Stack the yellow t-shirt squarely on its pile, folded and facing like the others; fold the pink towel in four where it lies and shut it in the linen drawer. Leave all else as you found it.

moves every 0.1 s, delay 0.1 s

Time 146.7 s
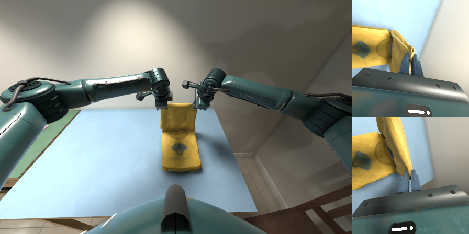C542 R522592372482585550505450587007e593547301 L484592370498586550496450586007e419539307 E500541

R502514471501501500500 L501514471
R502515472 L501515472501500500500
R501516474501500500500 L501516474501499500500
R501516476501500500500 L501517475
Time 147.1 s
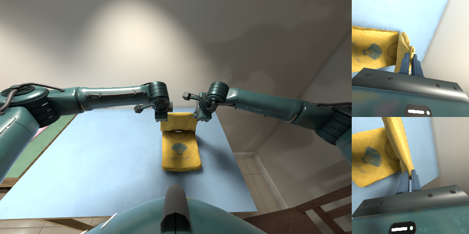C541 R523598360482584551505449586007e599550297 L485598358498585552496448585007e415542305 E500541

R501518477501500500500 L501518476502500500500
R501519476501500500500 L501519477
R501520477501500500500 L501519478
R501520479501501500500 L501520478501500500500e500508499
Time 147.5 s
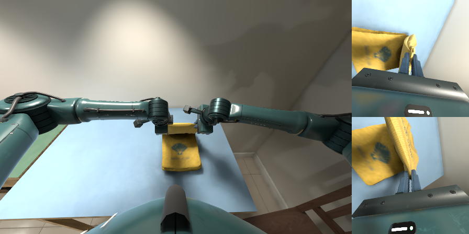C542 R523605351482583552505448585007e602553295 L485605350498585553496447584007e414546304 E500541

R501520479501501500500e505508494 L501520479502500500500
R501520479502500500500 L501520479502500500500
R501520479502500500500 L500520479
R501520479 L501520479502500500500
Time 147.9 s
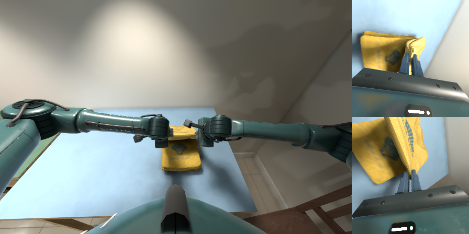C542 R523613342482582554506446584007e604557292 L485613341498583555496445583007e413550304 E500541

R501520480501500500500 L501520480
R501519481502500500500 L501519481502500501500
R501518483 L500518483
R501516485 L501517485501500500500
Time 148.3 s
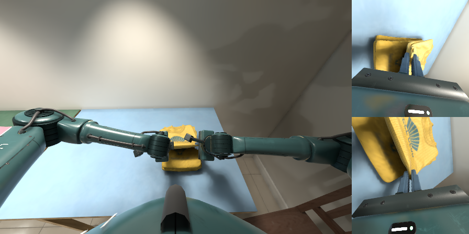C542 R524621334482581556506444583007e606563288 L486621332497582557496443582007e414556303 E500541

R501514488 L501515488
R501513489 L500513489
R500512490 L500511491
R500510491 L501510491
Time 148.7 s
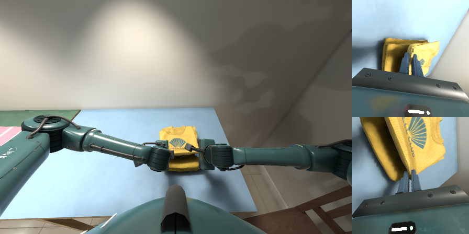C542 R524627329482581556506444583007e606567286 L486627327498582557496443582007e415560302 E500541

R500509493 L501509492
R501508493 L500508493
R501507494 L500506494
R500505494 L500505495
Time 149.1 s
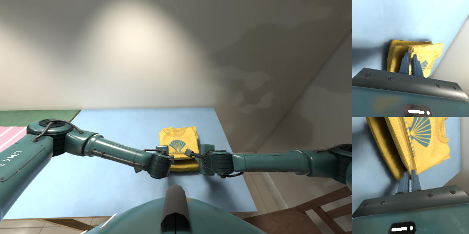C542 R524631326482581556506444583007e606569285 L486631324498582557496442582007e416563301 E500541

R500505495 L500505495
R500504495 L500504495
R500503496 L500503496
R500502497500501500500 L500502497e502499501
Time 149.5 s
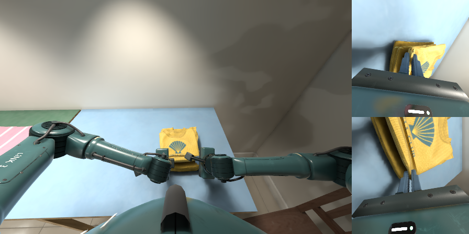C542 R524633324482581556506444583007e607571283 L486633322498582558496442582007e416565301 E500541

R500501498 L500502498
hold
hold
hold
R501500500501500499497e499494505 L499500499500500500506
